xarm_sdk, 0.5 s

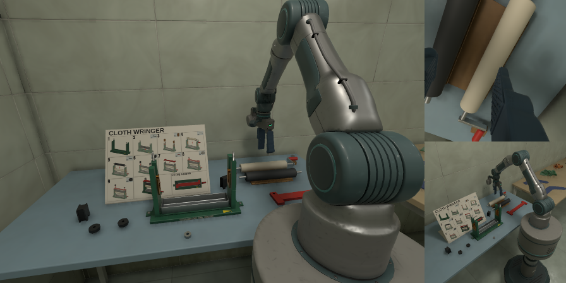R 631 58 134, 0 -1 -100, 92 39 -1, 64. Base. Camera -294 220 481, 94 8 -33, 8 -100 -2
arm.set_servo_cartesian([630.7, 58.5, 133.6, -179.5, 0.4, 113.1])
arm.set_gripper_position(605)
base.move(0.0, 0.0, 0.0)

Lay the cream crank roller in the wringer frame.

arm.set_servo_cartesian([665.1, 40.2, 111.4, -180.0, -0.3, 103.4])
